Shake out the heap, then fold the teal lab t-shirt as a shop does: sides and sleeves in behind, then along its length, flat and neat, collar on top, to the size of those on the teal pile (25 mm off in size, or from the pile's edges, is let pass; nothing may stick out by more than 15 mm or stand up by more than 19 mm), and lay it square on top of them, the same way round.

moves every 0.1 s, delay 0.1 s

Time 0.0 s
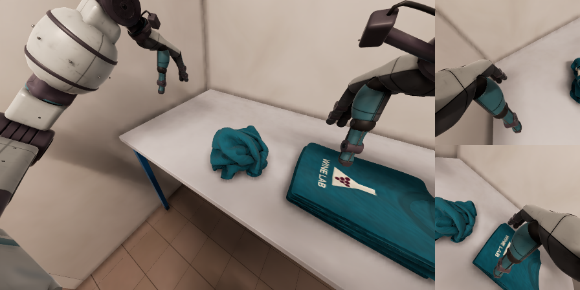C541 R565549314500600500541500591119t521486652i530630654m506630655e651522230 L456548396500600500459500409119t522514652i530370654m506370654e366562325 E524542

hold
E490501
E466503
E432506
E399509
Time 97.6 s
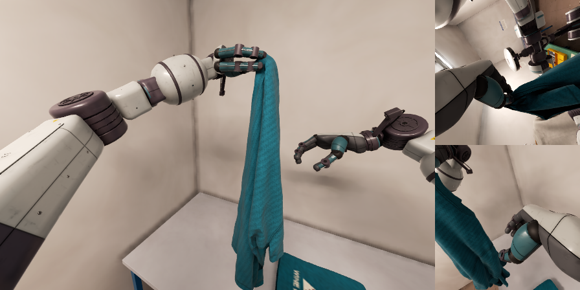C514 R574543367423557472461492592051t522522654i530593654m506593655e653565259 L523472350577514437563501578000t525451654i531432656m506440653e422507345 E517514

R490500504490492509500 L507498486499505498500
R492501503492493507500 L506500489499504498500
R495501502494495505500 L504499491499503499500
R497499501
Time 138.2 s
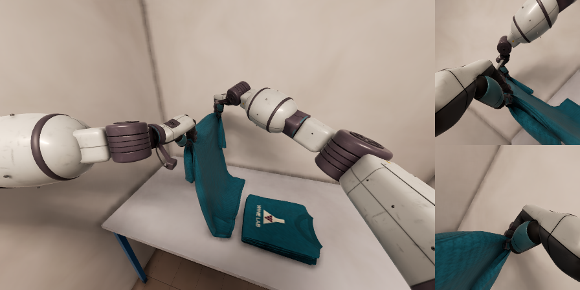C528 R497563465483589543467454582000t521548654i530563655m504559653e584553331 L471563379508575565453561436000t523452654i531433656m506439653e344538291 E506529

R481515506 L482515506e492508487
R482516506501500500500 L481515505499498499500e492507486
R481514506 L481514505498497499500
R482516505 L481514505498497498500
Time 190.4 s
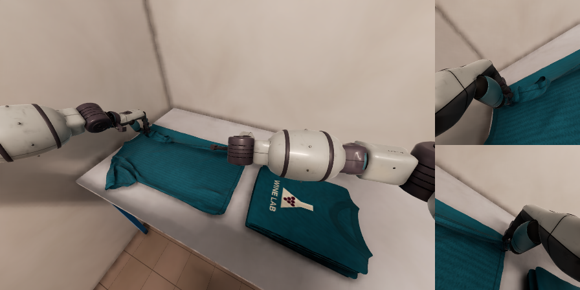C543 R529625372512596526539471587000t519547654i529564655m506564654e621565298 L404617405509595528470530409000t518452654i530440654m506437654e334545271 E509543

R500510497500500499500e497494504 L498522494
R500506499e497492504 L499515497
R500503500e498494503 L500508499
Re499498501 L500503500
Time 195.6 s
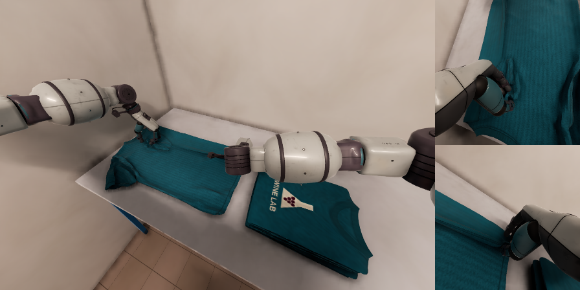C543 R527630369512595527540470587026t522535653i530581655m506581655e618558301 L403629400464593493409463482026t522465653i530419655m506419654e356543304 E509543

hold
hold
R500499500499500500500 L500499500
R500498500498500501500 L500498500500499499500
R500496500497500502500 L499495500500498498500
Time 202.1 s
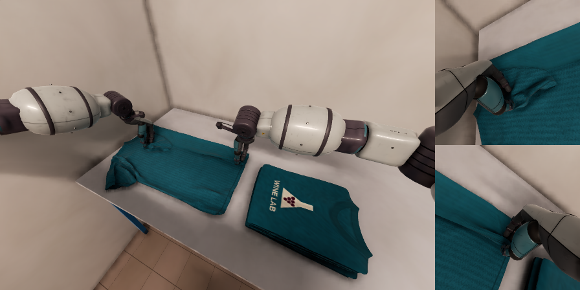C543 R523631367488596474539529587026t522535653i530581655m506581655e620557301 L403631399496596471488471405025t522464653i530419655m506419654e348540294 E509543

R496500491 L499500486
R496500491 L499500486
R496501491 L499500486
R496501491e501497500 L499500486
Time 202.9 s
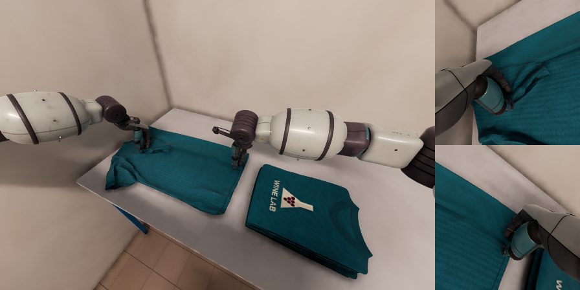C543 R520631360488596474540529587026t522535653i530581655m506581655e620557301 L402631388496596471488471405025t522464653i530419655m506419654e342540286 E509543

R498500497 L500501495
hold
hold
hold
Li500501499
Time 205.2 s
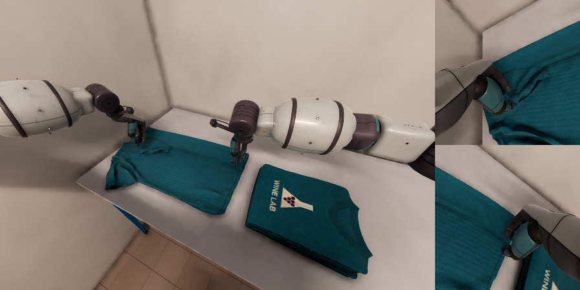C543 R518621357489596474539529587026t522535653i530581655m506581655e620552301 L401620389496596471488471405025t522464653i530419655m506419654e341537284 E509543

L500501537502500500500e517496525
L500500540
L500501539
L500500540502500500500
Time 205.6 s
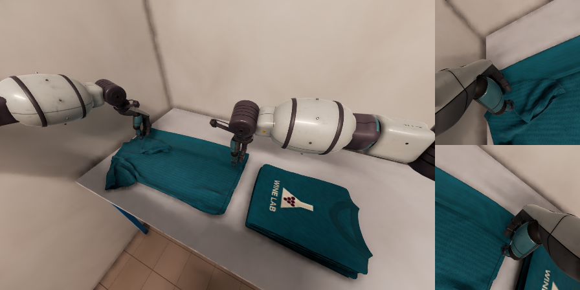C543 R518621357489596474540529587026t522535653i530581655m506581655e620552301 L401620404497596473488473405025t522464653i530419655m506419654e348537295 E509543

L500500539
L500502538502500500500e523500524
L500505534502500500500
L500514522
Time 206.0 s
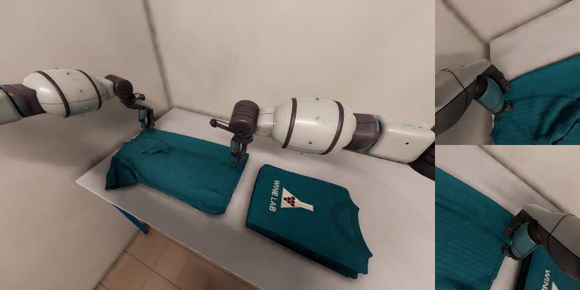C543 R518621357489596474540529587026t522535653i530581655m506581655e620552301 L401620421497596474488474404025t522464653i530419655m506419654e358538306 E509543

L500525508
L499526500
L499519499
L500509499
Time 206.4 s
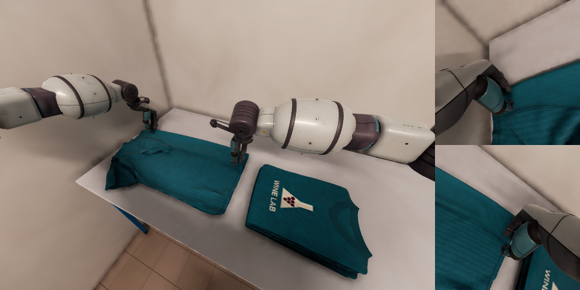C543 R518622357489596474539529587026t522535653i530581655m506581655e620553301 L401628426497597475488475404025t522464653i530419655m506419654e362542310 E509543

hold
L500501500
hold
hold
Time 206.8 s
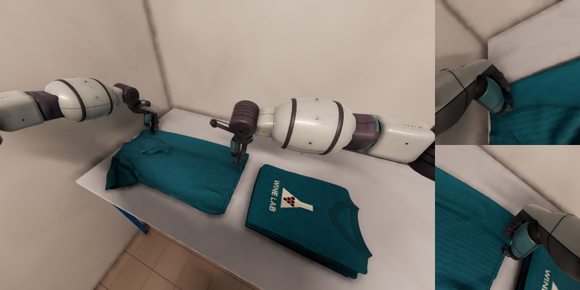C543 R518622357488596474539529587026t522535653i530581655m506581655e620553301 L401631426497597475488475404025t522464653i530419655m506419654e362543310 E509543

L500501500
L500502499
L500504499
L500504500
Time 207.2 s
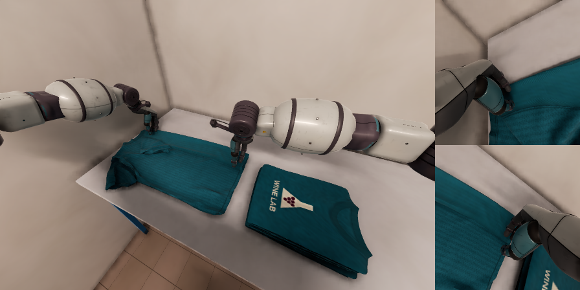C543 R518622357489596474539529587026t522535653i530581655m506581655e620553301 L401631426497597475488475404025t522464653i530419655m506419654e362543310 E509543

L500504500
L500503500
L500504500
L500500500
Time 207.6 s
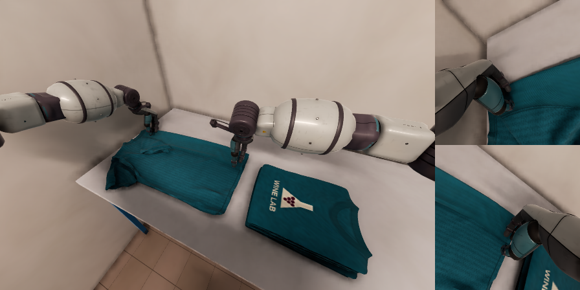C543 R518622357488596474539529587026t522535653i530581655m506581655e620553301 L401633426497597476488475404025t522464653i530419655m506419654e363544311 E509543

Lm500500501
hold
hold
hold
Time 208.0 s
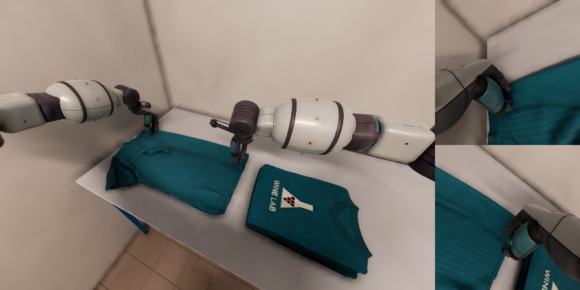C543 R518622357488596474539529587026t522535653i530581655m506581655e620553301 L401632426497597476488475404025t522464653i530419655m506419655e362544310 E509543

hold
L500501503
L501501506i500500499m500500499
L502501508
L502501509
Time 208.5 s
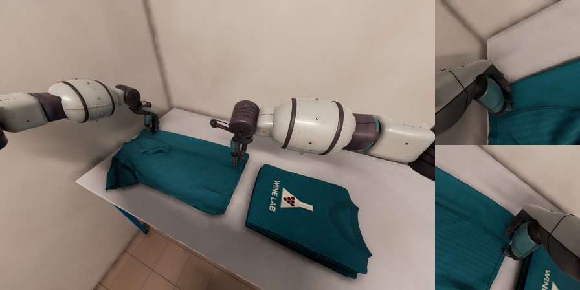C543 R518622357489596474539529587026t522535653i530581655m506581655e620553301 L401632428497597475488475404024t522464653i530420654m506420654e363544311 E509543

L502501509i501498500
L503501508i501498501
L502501507m499499501
L502501507
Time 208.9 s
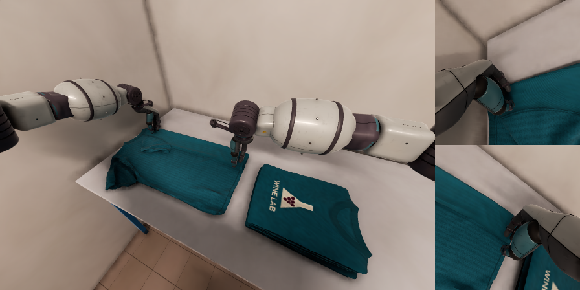C543 R518622357489596474539529587026t522535653i530581655m506581655e620553301 L402633431497597475488475404024t522464653i530420654m506420654e367545314 E509543

L502501508i500498501
L503501508
Li499498501m500499500
hold
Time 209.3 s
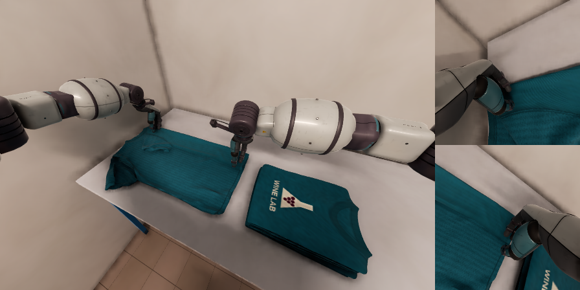C543 R518622357489596474539529587026t522535653i530581655m506581655e620553301 L403633434497597475488475404024t522464653i530420654m505419654e369546316 E509543

Lm501499500
Li500497501
L500501501
hold
L500500501i500497500m500500501
L500495500
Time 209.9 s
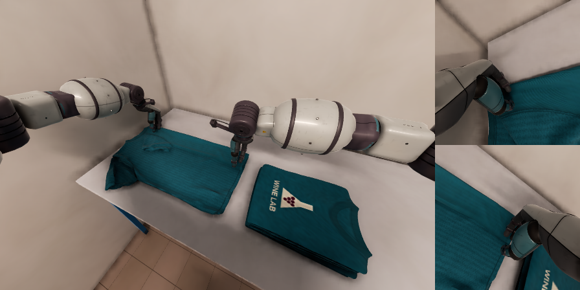C543 R518622357488596474539529587026t522535653i530581655m506581655e620553301 L403632435497597475488475404025t522464653i530420655m506419654e370546317 E509543

L500489500
L500481498
L501477494501501500500i500501500m500500499e491485493
L502476484503502500500i500502500
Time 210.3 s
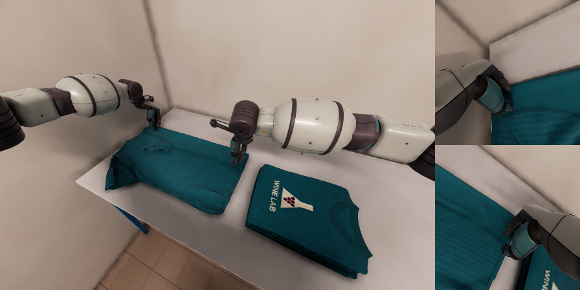C543 R518622357488596474539529587026t522535653i530581655m506581655e620553301 L403627434497597476488475404026t522464653i530417655m506419655e369544316 E509543

L503478475504503499500
L503481469504503499500
L504481468504503499500
L505481469504503499500
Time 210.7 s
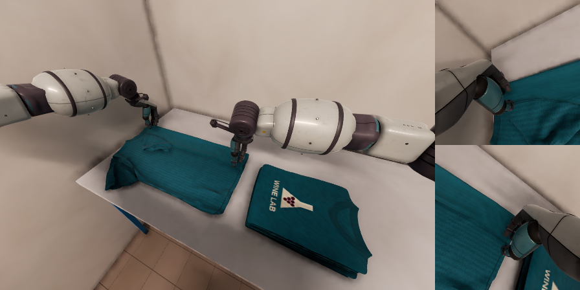C543 R518622357488596474539529587026t522535653i530581655m506581655e621553301 L405619424496598482484481403025t522464653i530419655m506419654e359539307 E509543

L505481470504503498500
L505482472504503498500
L503484475503503499500e482495476
L502488480502503499500e487495482
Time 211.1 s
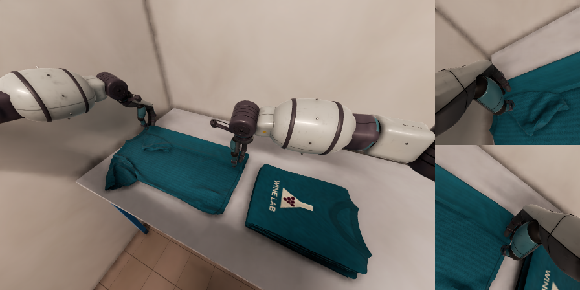C543 R518622357488596474539529587026t522535653i530581655m506581655e620553301 L407611412497599489480488403025t522464653i530419655m506419654e348537295 E509543

L502492486501502499500
L502496492
hold
hold
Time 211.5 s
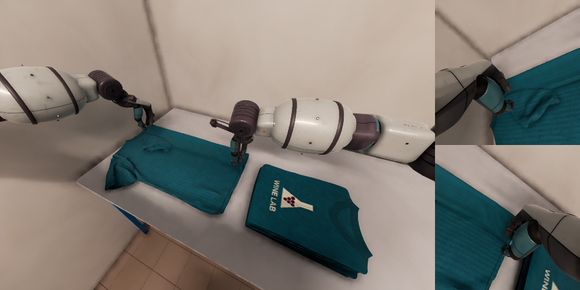C543 R518621357488596474539529587026t522535653i530581655m506581655e620552301 L407608407498600491477490403025t522464653i530419655m506419654e344536289 E509543

hold
B496501499
B484504496
B468508491
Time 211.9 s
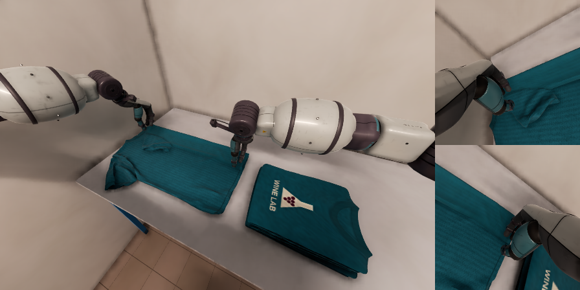C543 R518622357488596473539529587026t522535653i530581655m506581655e620552301 L407608407498599490477490403025t522464653i530419655m506419654e344536289 E509543

B457510488
B455511488
B462509491
B478505495
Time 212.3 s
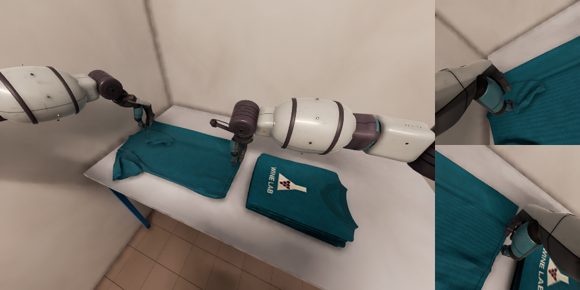C542 R518621358489596474539528587025t522535653i530581655m506581655e621553305 L407607407498600491477490403025t522464653i530419655m506419654e345536292 E509543

hold
hold
hold
hold
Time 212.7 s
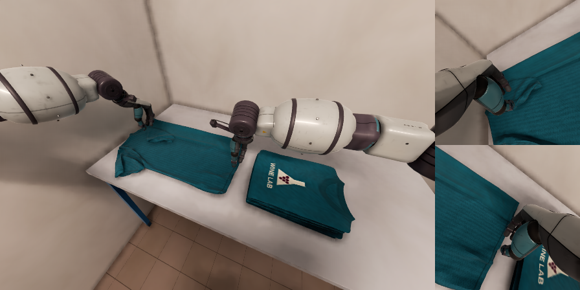C543 R518622357488596474540529587025t522535653i530581655m506581655e620552300 L407608407498599490477490403025t522464653i530419655m506419654e344536288 E509543

hold
hold
hold
hold
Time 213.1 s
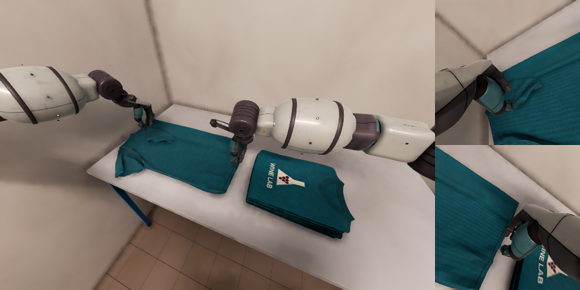C542 R518621357489596474539529587025t522535653i530581655m506581655e621553302 L407608407498600490477490403025t522464653i530419655m506419654e344536290 E509543

hold
hold
R498499496501500500500t500498500i500502500m500502500 L497500493t500502500i500498500m500498500
R496500493502500499500m500503500 L494502487501499500500t500505500i500495500m500496500
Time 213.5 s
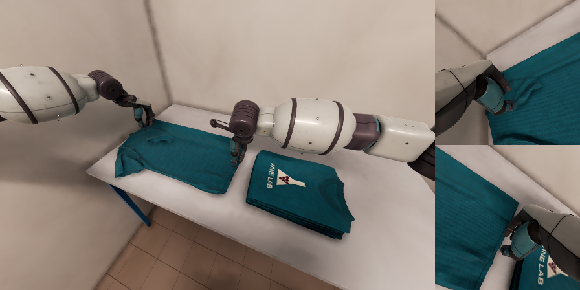C543 R518621357488596474539529587026t522535653i530581655m506581655e620552301 L407608407498599490477490403025t522464653i530419655m506419654e344536289 E509543

R493501489503500499500t500498500 L490503480501498500500m500496500
R490500485504499498500m500501500 L487504474501498500500
R488500482504499498500 L485504468502498499500
R487500481504499498500 L484505465502498499500
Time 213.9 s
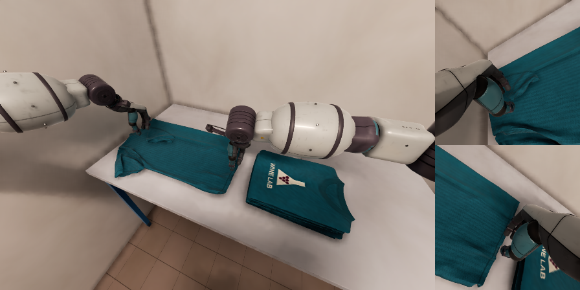C543 R515622352490597478539524589030t521533653i530583655m506583655e620553301 L403609398498600492479492403034t521469653i530414655m506415654e340537282 E509543

R487500480505499498500 L483505464502497500500
R488500480505499497500 L484505464501497500500
R488501481505499498500 L484505464501497499500
R487501481505500498500 L483505464501498499500
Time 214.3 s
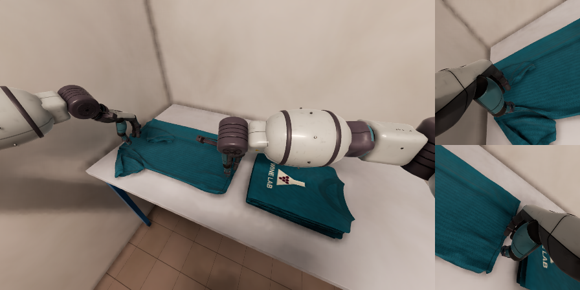C543 R510622345494599485539516591030t521533653i530583655m506583655e617553303 L396611383499600495483495402035t521469653i530414655m506414654e332540266 E509543

R487501480505500498500 L483506464501498500500
R487500480504499497500 L483505464501497500500
R487501481504499497500 L483505464502497499500
R487501481505499498500 L484505465502498499500
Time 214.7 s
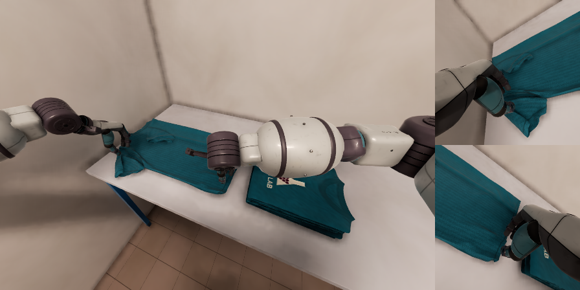C543 R505622337497600492538508592030t521533653i530583655m506583655e612555306 L389614368499600497487497401035t521469653i530414655m506414654e327541249 E509543

R488501482505499498500e484490511 L485505467501498500500e494506460
R490500484504499498500e481478513 L487504471501498500500
R492500488503500498500e484477512 L489503478501498500500
R494501491e488486508 L492504484
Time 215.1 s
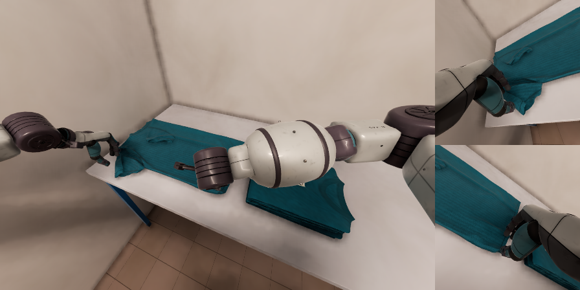C543 R501622330499600499538501593030t521533653i530583655m506583655e605551311 L383615356500600500490500401035t521469653i530414655m506414654e324543232 E509543

R497500496e493492504 L496501492
R500500499500500500500 L499501497
hold
hold
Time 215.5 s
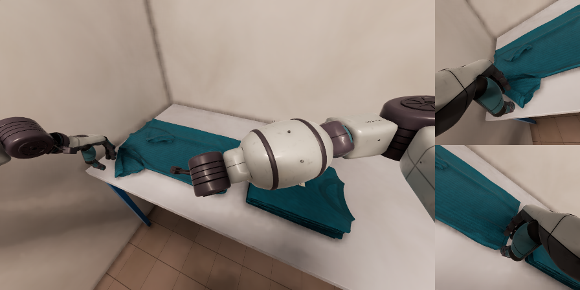C543 R500622328500600500538500592030t521533653i530583655m506583655e602547313 L382616352500600500491500400035t521469653i530414655m506414654e324544226 E509543

hold
hold
R500501501t500502500i500499500m500499500e497494501 L500500500500502499500t500499500i500502500m500501500
R500502501t500505499i500496499m500498499e496489502 L500501501500504499500
R500502501501500499500t500501500i500499500m500499500e496488503 L499503501500507500500
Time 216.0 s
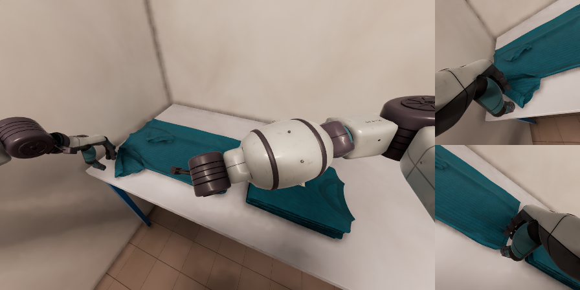C543 R500622328500600500538500592029t521533653i530583655m506583655e602546313 L382616352500600500490500401034t521469653i530415655m506415654e324544227 E509543

R500503501t500504499i500497499m500498499e495489503 L500504501500509500500
R500504502501500499500t500499500i500501500m500499500e497494502 L500504500501511500500
R501505502501500500500e497497501 L500505501501513499500
R501505502502500500500t500498501e497500501 L500505501500513499500
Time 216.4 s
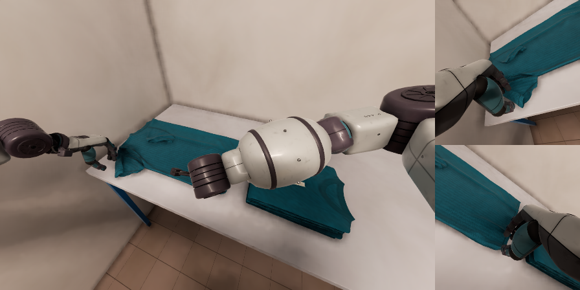C543 R500624329501600501538498592023t522537653i530580654m506581654e600542314 L382618353500600500478500403033t522469653i530416655m506415654e324544227 E509543

R501505502502500499500e498503501 L500506501500513499500
R500504503 L500505501500513500500
R500505502501500499500 L500505500500513500500
R500505502 L500505500500513499500
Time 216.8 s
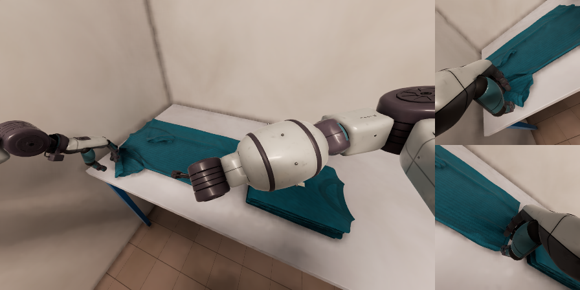C543 R500626330502600504538496592026t521535653i530581654m506581654e599543315 L382620353501600501460501409032t522469653i530416655m506415654e324544228 E509543

R501505502502500500500 L500505501501513499500
R501505502502500500500 L499505501501513499500
R501505501 L500505501500513499500
R500505501 L500505501500513500500
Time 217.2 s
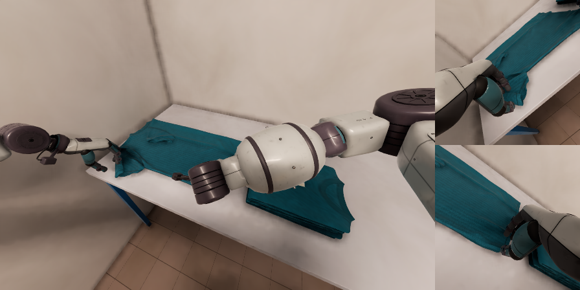C543 R500628331502600506538494592026t521535653i530581654m506581654e599544315 L382622353502600502443502418032t522469653i530416655m506415654e324543230 E509543

R500506500 L500506501500513500500
R500506500 L499506501500513500500
R500505500 L500505501500513499500
R500505500 L500505501500513499500
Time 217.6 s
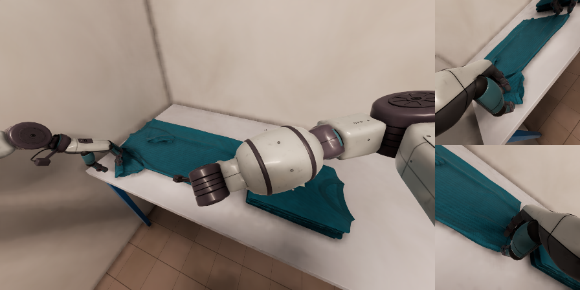C543 R500630331502600506538494592026t521535653i530581654m506581654e598546315 L382624354502600502429503430032t522469653i530416655m506415654e324543234 E509543

R500505500 L500506501500513500500
R500505500 L500512500500509500500
R500504500 L500518500500505500500
R500504500 L500520499
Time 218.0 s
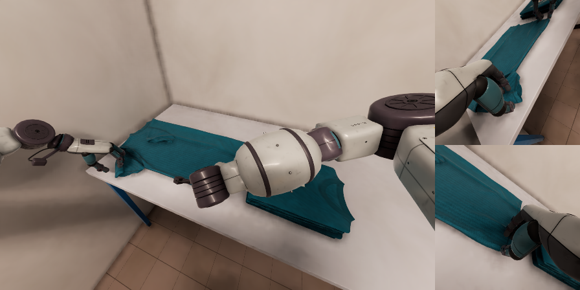C543 R500632331502600506538494592026t521535653i530581654m506581654e598547315 L382627354503600502418503443032t521469653i530416655m506415654e325543238 E509543

L499516500
L500509500
hold
hold
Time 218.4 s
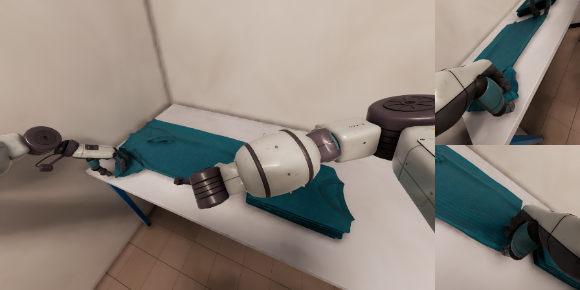C543 R500633331502600506538493592026t521535653i530581654m506581654e598547315 L382634354503600502417503444032t522469653i530416655m506415654e325543241 E509543

hold
R500501500
hold
hold
